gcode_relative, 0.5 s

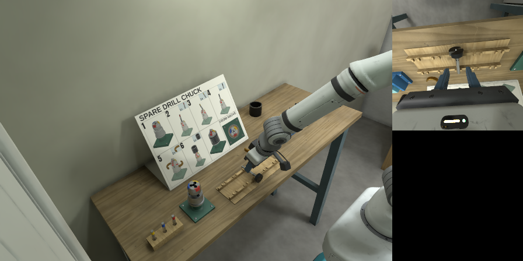R 461 203 964, 38 0 -93, 0 100 0, 40. Base. Camera 3 753 1690, 65 -45 -61, -63 -77 -9

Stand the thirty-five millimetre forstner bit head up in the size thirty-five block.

G91 G1 X0.1 Y0.7 Z-31.2 A0.0 B-0.2 C0.0 S27.8
